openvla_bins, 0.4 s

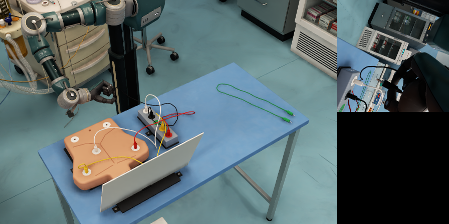R -221 -62 1785, 93 28 24, 2 -69 72, 0, tips 18 36 107, 18 58 109, 7 45 63, -10 43 56, -23 42 51. Base. Camera 1340, -1 -72 -69

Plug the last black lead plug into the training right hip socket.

100 165 100 127 183 173 0 128 128 127 128 128 128 128 128 128 128 128 128 128 128 128 128 128 128
